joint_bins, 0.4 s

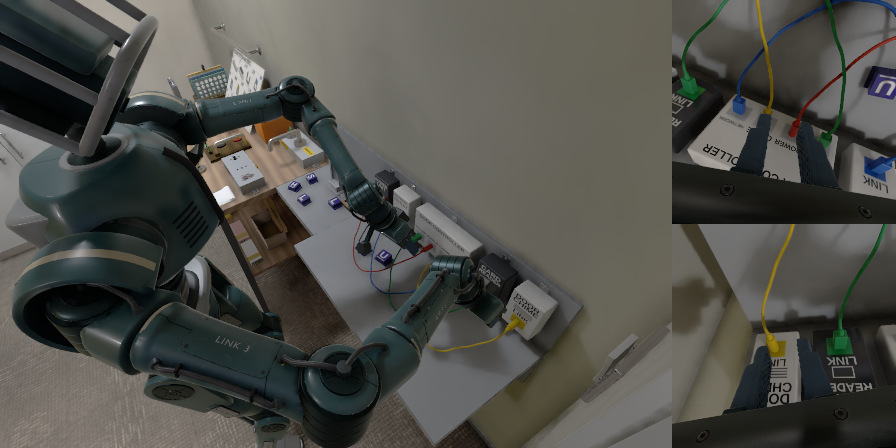R joints 80 33 -100 73 63 -53 30, 645 -203 149, 48 1 -88, -34 92 -18, 26. L joints 90 12 -116 86 -121 56 -67, 555 12 154, 49 -6 -87, -32 91 -24, 27. Torso joints 478. Base. Camera 331 -515 821, 7 70 -71, 97 -20 -11

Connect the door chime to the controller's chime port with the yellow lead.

142 149 131 197 140 92 165 61 151 144 136 189 165 172 133 62 128 128 128 128
